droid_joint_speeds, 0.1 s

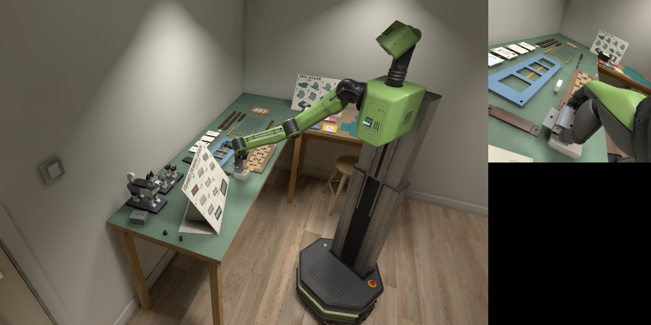R joints 21 37 54 -99 133, 377 -588 97, 8 -17 -98, -87 -49 1, 39, tips 15 18 125, 23 73 125, 6 73 125, -10 43 56. Torso joints 851. Base. Camera 1212 553 1072, -50 -65 -57, -80 60 2

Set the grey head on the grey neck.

[-0.06, -0.01, 0.05, 0.06, 0.08, 0.75, 0.000, 0.000, 0.000, 0.000, 0.000, 0.000, 0.000, 0.000, 0.000, 0.000, 0.000, 0.000, 0.000, 0.000, 0.000, 0.00]
